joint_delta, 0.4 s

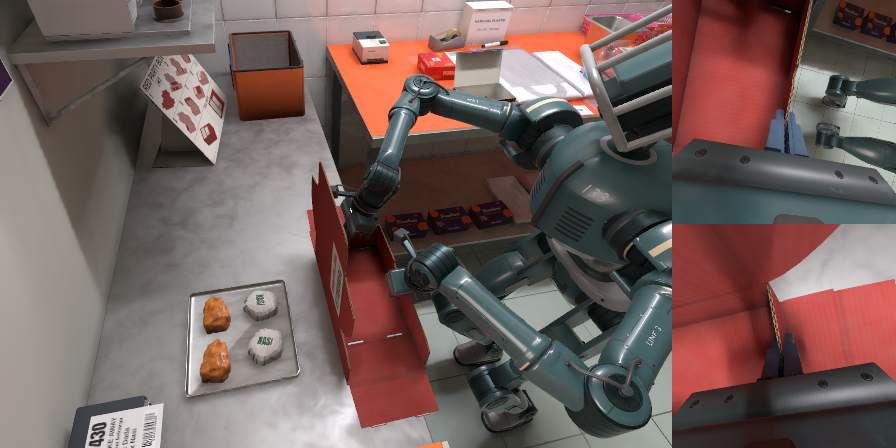R joints 100 31 -107 93 -105 67 66, 571 -125 836, 41 0 -91, 1 -100 0, 4. L joints 84 36 -81 97 -82 75 -29, 470 56 860, -1 -42 -91, -100 -1 1, 3. Torso joints 267. Base. Camera 744 533 1588, -17 -68 -71, -98 21 3

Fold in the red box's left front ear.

R495480482500476509517496 L499503501502496496498517 T499 B500500500
